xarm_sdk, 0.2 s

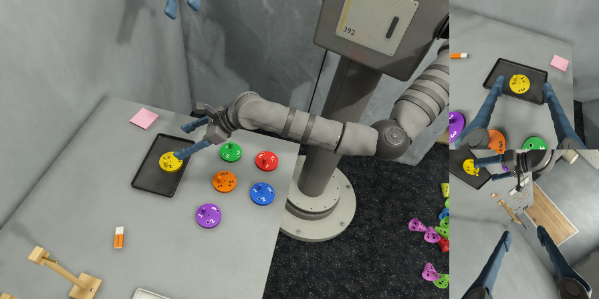R 478 -347 464, 80 45 -41, -23 85 48, 60. L 600 -280 117, 40 -66 -64, -86 -51 0, 87. Camera 982 185 873, -46 -37 -80, -62 78 -1
right.set_servo_cartesian([478.3, -347.0, 463.9, 130.3, 50.8, 152.6])
right.set_gripper_position(415)
left.set_servo_cartesian([600.4, -279.9, 116.8, -179.7, -50.2, -59.3])
left.set_gripper_position(598)

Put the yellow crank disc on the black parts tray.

right.set_servo_cartesian([478.4, -347.3, 463.6, 130.4, 50.8, 152.6])
left.set_servo_cartesian([594.2, -272.9, 129.0, -180.2, -49.9, -59.2])
